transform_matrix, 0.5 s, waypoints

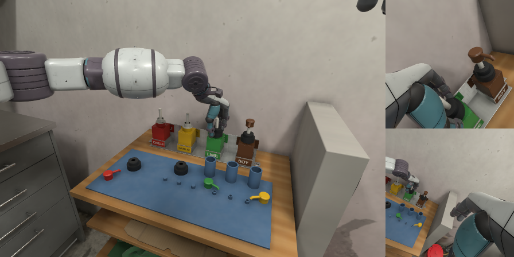R 521 -330 509, 0 0 -100, 100 0 0, 119, tips 21 -14 152, 30 130 154, 6 130 155. L 936 -30 118, 0 1 -100, -97 24 0, 40, tips 28 -25 153, 29 -89 155, 5 -82 154. Camera 255 -270 472, 80 40 -44, 46 -89 2
right matrix: 0.000 1.000 0.000 0.521 1.000 0.000 0.003 -0.330 0.003 0.000 -1.000 0.509; gripper: 0.119; thumb: 0.021 -0.014 0.152; index: 0.030 0.130 0.154; middle: 0.006 0.130 0.155
left matrix: -0.244 -0.970 0.003 0.936 -0.970 0.244 0.008 -0.030 -0.008 -0.001 -1.000 0.118; gripper: 0.040; thumb: 0.028 -0.025 0.153; index: 0.029 -0.089 0.155; middle: 0.005 -0.082 0.154

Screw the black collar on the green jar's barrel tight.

right matrix: 0.000 1.000 0.000 0.520 1.000 0.000 0.003 -0.330 0.003 0.000 -1.000 0.509
left matrix: -0.265 -0.964 0.002 0.934 -0.964 0.265 0.006 -0.033 -0.006 0.000 -1.000 0.118; gripper: 0.047; thumb: 0.028 -0.020 0.153; index: 0.029 -0.093 0.155; middle: 0.005 -0.086 0.154
